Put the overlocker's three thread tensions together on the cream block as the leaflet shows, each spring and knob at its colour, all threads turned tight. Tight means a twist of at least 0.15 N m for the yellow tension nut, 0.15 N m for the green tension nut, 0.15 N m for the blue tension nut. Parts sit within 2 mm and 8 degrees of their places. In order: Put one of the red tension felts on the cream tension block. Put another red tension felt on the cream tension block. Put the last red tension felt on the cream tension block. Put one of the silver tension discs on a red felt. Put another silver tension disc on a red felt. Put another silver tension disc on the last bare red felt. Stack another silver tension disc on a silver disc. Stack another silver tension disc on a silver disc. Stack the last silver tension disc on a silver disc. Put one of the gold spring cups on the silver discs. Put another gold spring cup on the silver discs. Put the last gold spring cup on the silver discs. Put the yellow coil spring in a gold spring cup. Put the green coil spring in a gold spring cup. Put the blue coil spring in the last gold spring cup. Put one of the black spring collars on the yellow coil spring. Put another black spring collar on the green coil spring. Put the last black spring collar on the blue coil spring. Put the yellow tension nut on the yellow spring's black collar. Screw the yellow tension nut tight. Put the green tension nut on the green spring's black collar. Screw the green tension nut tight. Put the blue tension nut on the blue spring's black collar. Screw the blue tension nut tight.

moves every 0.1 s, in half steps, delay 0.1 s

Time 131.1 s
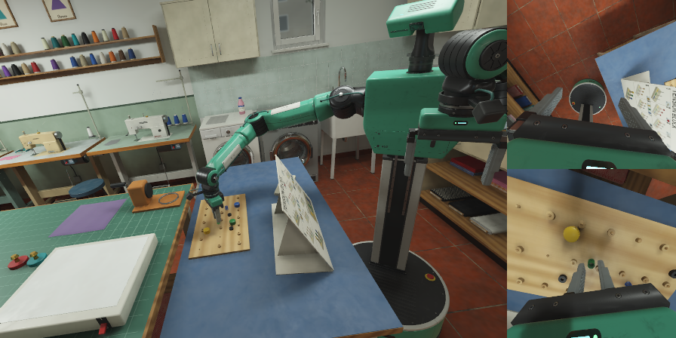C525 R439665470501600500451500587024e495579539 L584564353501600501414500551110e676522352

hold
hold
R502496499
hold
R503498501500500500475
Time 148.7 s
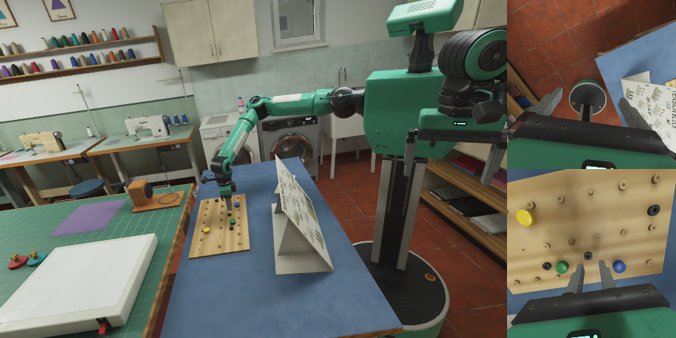C525 R452662484502600501493500600028e499564553 L583565353501600501414500551110e676522352

hold
hold
hold
R503514501
R503528501
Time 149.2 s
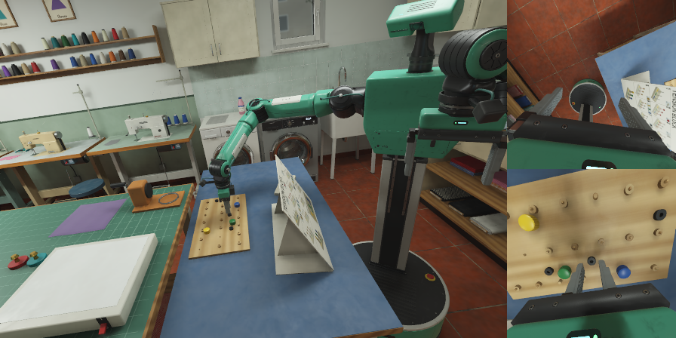C525 R451663483501600501493499600028e499565552 L584564353501600501414500551110e676522352

R503532501
R501524502
R504512503
hold
hold
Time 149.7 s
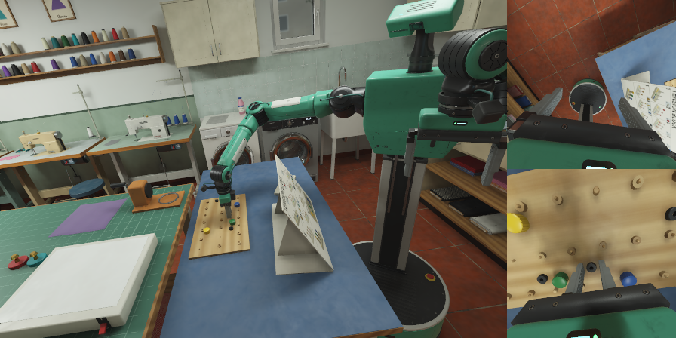C525 R451669483501600501493499600028e498568550 L584564353501600501414500551110e676522352

hold
R502498499500500500471
hold
hold
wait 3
R503472501
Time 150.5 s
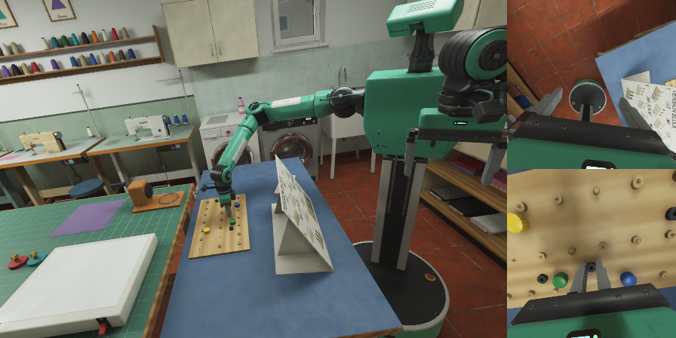C525 R451669483501600501493499600017e498568550 L584564353501600501414500551110e676522352

R507448505
R522440525498502501500
R542448551500504500500
R565460579500506500500
R584470594499508498500e543402557
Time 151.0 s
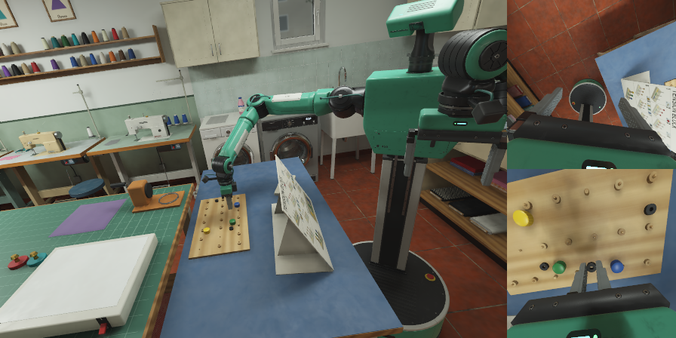C525 R456658490500600501494499600017e503553560 L584564353501600501414500551110e676522352

R599476595499508498500
R605478590499508498500
R612478582502508499500
R616478573502508499500
R624480562499508498500e552426523
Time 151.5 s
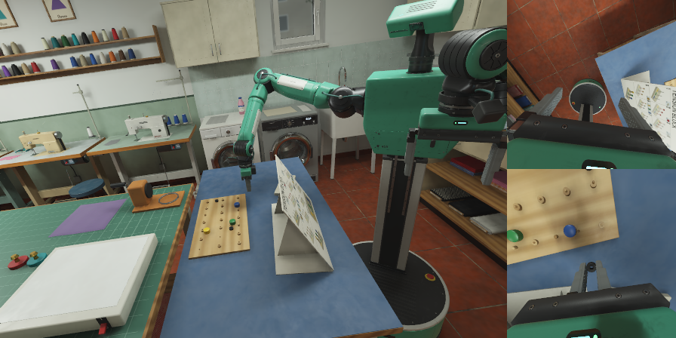C525 R482652513500600501502500600017e517527570 L584564353501600501414500551110e676522352

R629482550499508498500e550436519
R623484533500508500500e539452511
R611490519502508499500e526468507
R585504508499506498500
R557516502499504498500
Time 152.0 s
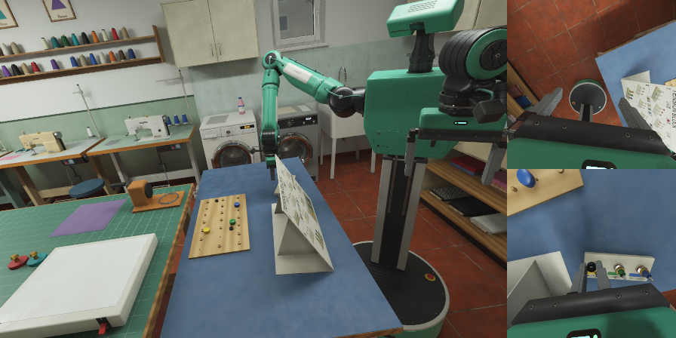C525 R512648523500600501509499600017e526515574 L584564353501600501414500551110e676522352

R530514501
hold
hold
hold
R503500501
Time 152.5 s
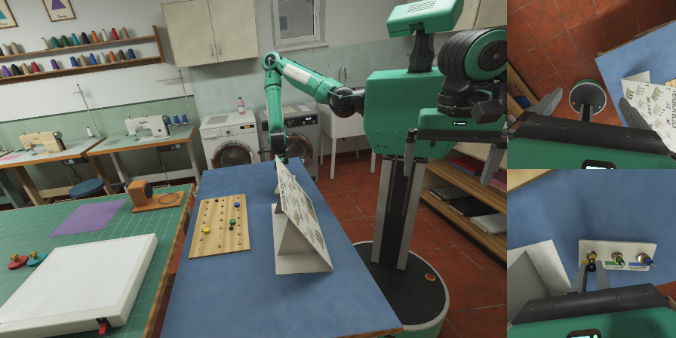C525 R517650523501600500510500599017e525517574 L584565353501600501414500551110e676522352

R504506503
R501512502
R501516502
R503520501
R504520500
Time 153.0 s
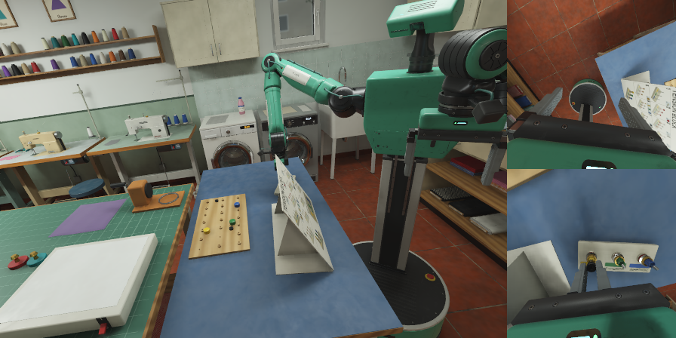C525 R517653524501600500510500599017e523520573 L584564353501600501414500551110e676522352

R503512501
hold
R503500501
hold
R503498501500500500510
hold
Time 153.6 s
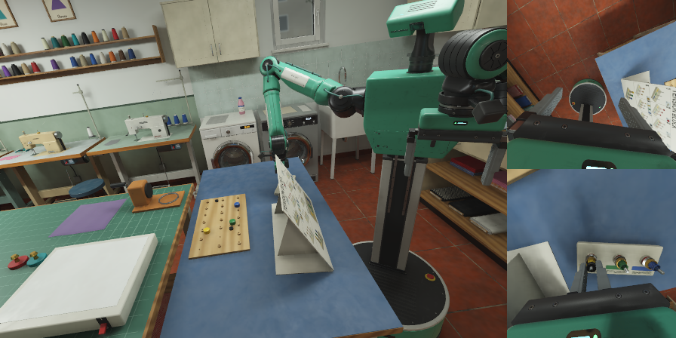C525 R517656524501600500510500599017e522521573 L584564353501600501414500551110e676522352

hold
hold
R503496501
R503480501
R498464501
R477460498
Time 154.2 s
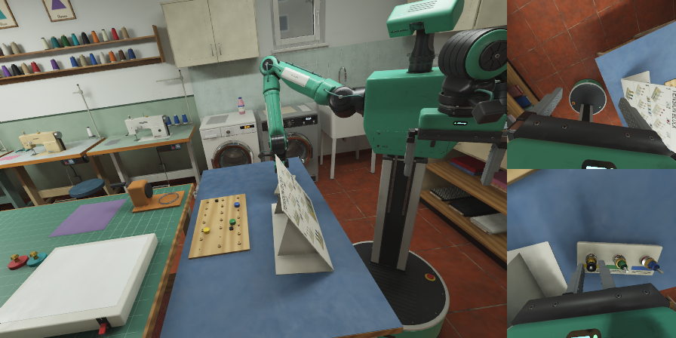C525 R517653524501600500510500599027e524518573 L583564353501600501414500551110e676522352

R446468496
R411486494e490508494
R388504492e475532495
R378512491e466548495
R378514491e462554492
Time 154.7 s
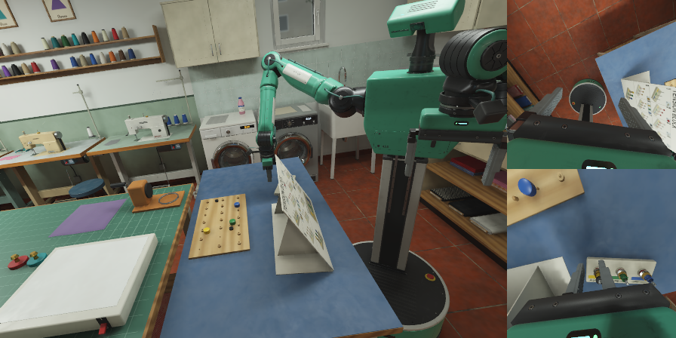C525 R497650522501600500510500599027e521521572 L584564353501600501414500551110e676522352

R380512490e461560489
R380512490e461562486
R381512492e462564483
R379514492
R376514492
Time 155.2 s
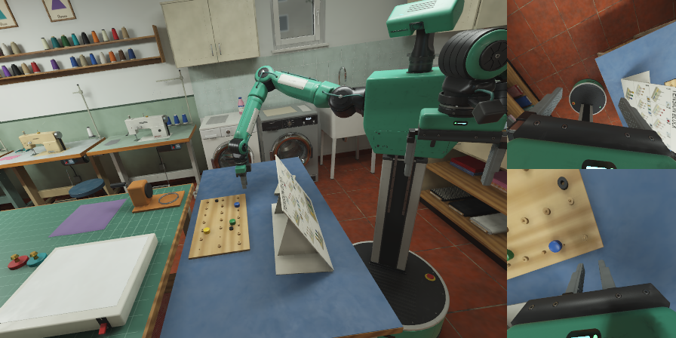C525 R464654519502600500510500599027e511537568 L584565353501600501414500551110e676522352

R379514492
R389516494
R405518495
R430522495
R456524498502500504500
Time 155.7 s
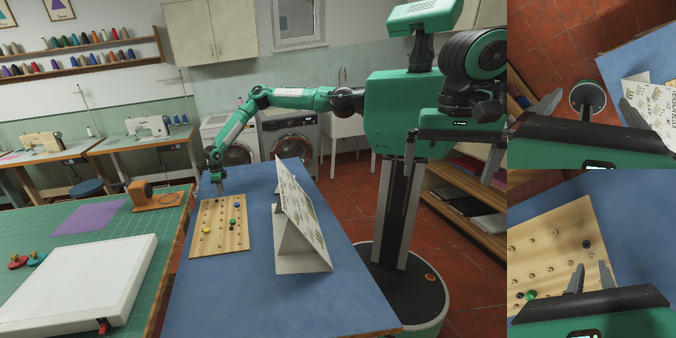C525 R435659517502600500510500599027e502556559 L584565353501600501414500551110e676522352

R480516501
hold
hold
hold
R501514502
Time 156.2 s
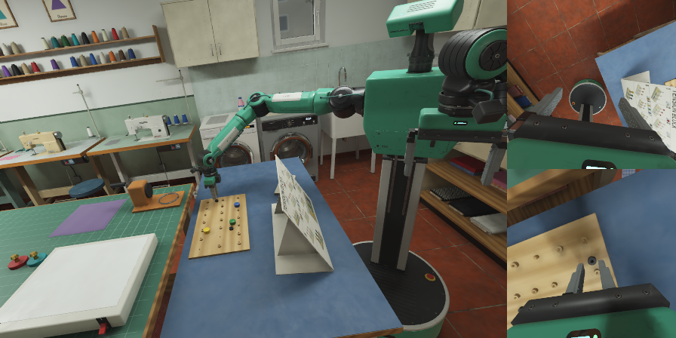C525 R431662516501600500510499600027e501559557 L584564353501600501414500551110e676522352

R501528502
R503532501
R503524501
R504512503
hold
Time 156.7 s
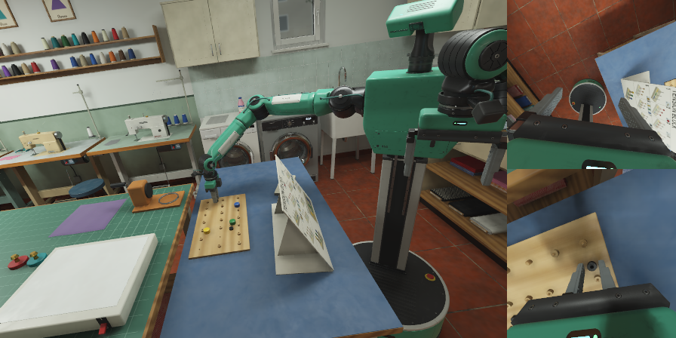C525 R431669517501600501510499599027e500562555 L584565353501600501414500551110e676522352

R503496501
hold
R502496499500500500472
R503496501
hold
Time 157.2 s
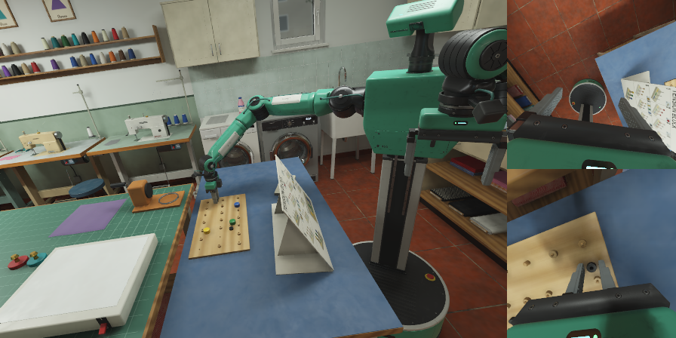C525 R431669517501600501510499599018e500562555 L584564353501600501414500551110e676522352

hold
hold
hold
R503472501
R507448501
R531440509
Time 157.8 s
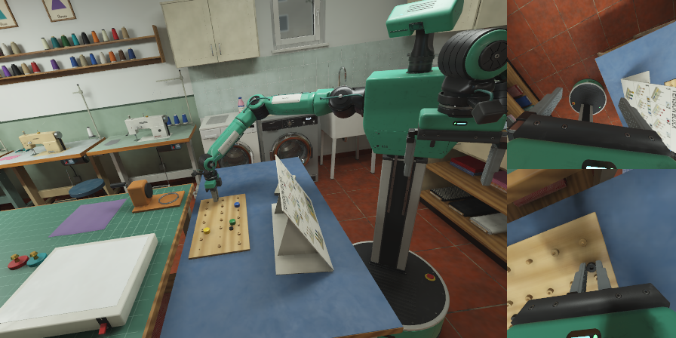C525 R431664517500600501510499599018e501559557 L583565353501600501414500551110e676522352

R564448514
R598460524
R620474528e543414543
R633480531e545420540
R635482530
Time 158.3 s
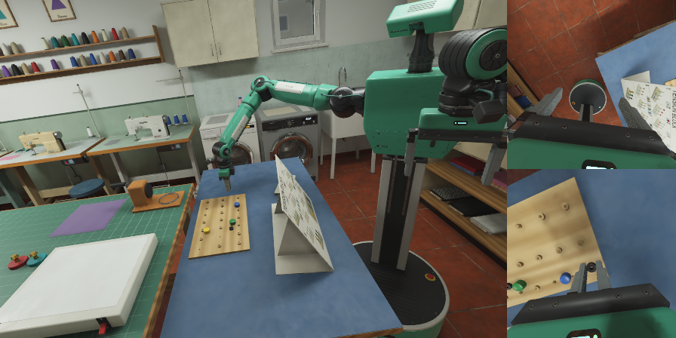C525 R456655523500600501510499600018e511537568 L584564353501600501414500551110e676522352

R635482532
R634482532
R634482532
R635482532
R635484532
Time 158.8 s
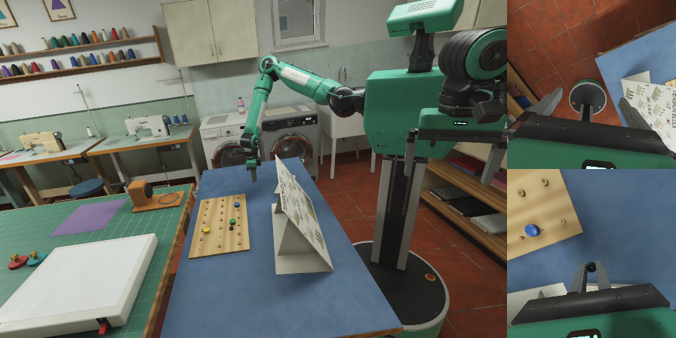C525 R490650531500600500510500599018e523517572 L584564353501600501414500551110e676522352

R633484531e541446501
R625488528e539460507
R610492526e536476513
R583506521
R554516513
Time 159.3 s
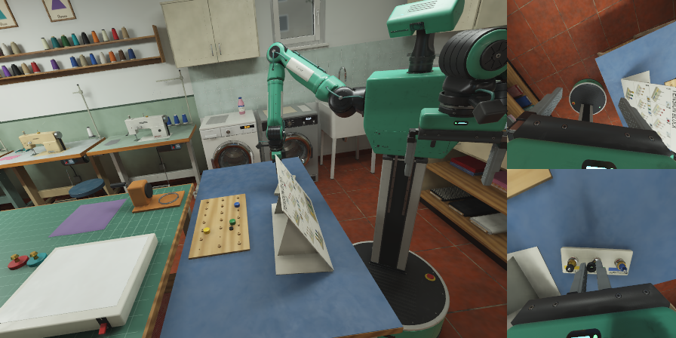C525 R519648538500600500510500599018e533508575 L584564353501600501414500551110e676522352

R528514506
hold
hold
hold
R503502501
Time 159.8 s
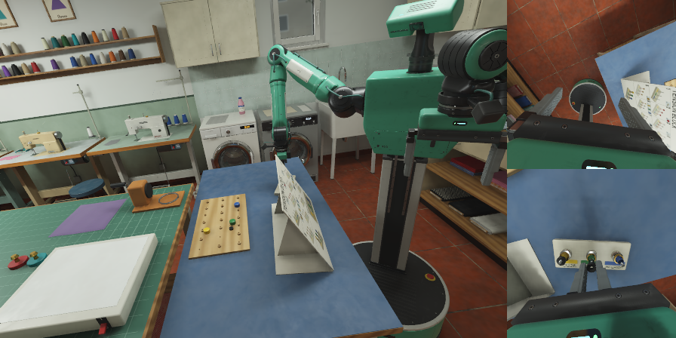C525 R522650539501600501510499599018e533510576 L584565353501600501414500551110e676522352

R503506501
R503512501
R501516502
R501520502
R503520501
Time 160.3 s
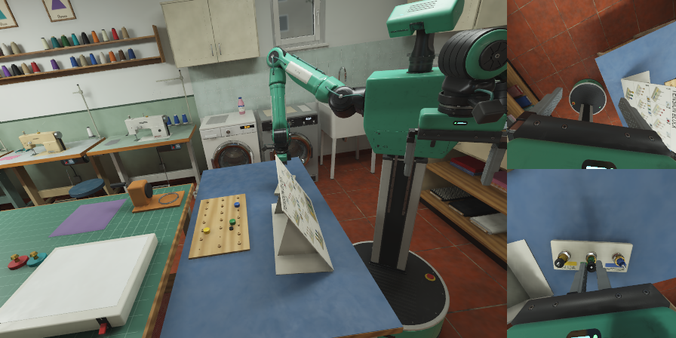C525 R522654539501600500510500599018e531514577 L584564353501600501414500551110e676522352

R503512501
R503504501
hold
hold
R503498501500500500510
hold
